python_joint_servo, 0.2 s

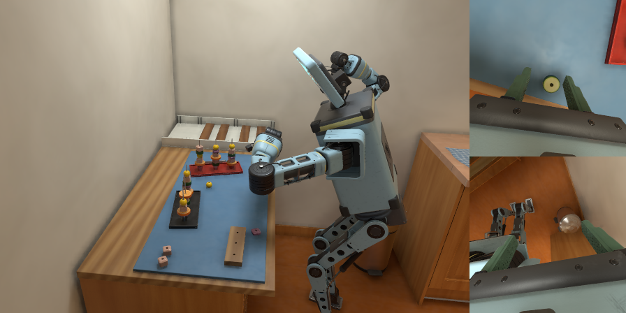R joints 88 118 -9 135 -37 116 -141, 157 -396 1195, 0 0 -100, 1 -100 0, 110. L joints 104 46 -79 134 -110 102 106, 411 188 953, 28 10 -95, 37 -93 1, 56. Torso joints 421. Base. Camera 29 1569 1761, 30 -84 -45, -94 -34 2
right.servo_j([1.542, 2.056, -0.164, 2.348, -0.644, 2.020, -2.469])
right.gripper.move(0.110)
left.servo_j([1.819, 0.799, -1.373, 2.341, -1.920, 1.788, 1.858])
left.gripper.move(0.056)
torso.move(0.421)
base.move(0.000, 0.000, 0.000)

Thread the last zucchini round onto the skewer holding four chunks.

right.servo_j([1.539, 2.057, -0.156, 2.344, -0.640, 2.021, -2.469])
left.servo_j([1.842, 0.749, -1.398, 2.338, -1.883, 1.779, 1.899])
torso.move(0.420)
